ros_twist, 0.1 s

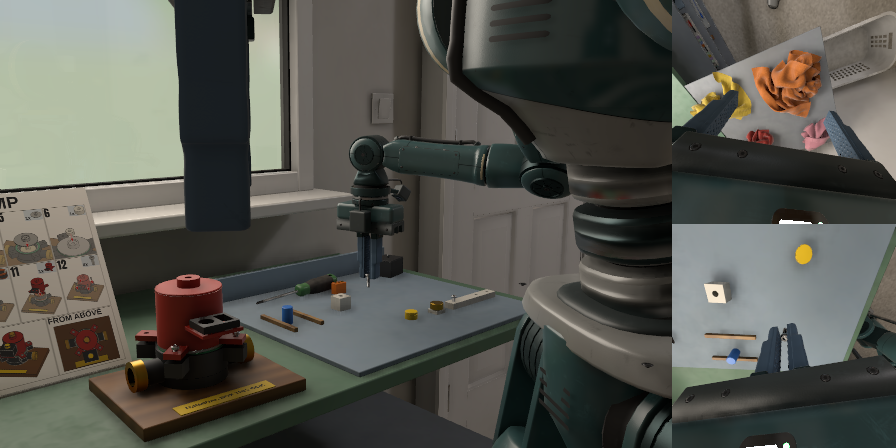R 134 -567 109, 0 -1 -100, -77 64 0, 10. L 345 282 365, 0 0 -100, 0 100 0, 110. Base. Camera 333 563 393, -12 -98 -17, -99 12 0

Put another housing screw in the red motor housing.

right_twist: {linear: {x: 0.208, y: 0.109, z: 0.016}, angular: {x: -0.02, y: 0.03, z: 0.28}}
right_gripper: {position: 0.007}
left_twist: {linear: {x: 0.000, y: 0.000, z: 0.000}, angular: {x: 0.00, y: 0.00, z: 0.00}}
left_gripper: {position: 0.110}
cmd_vel: {linear: {x: 0.000, y: 0.000}, angular: {z: 0.00}}
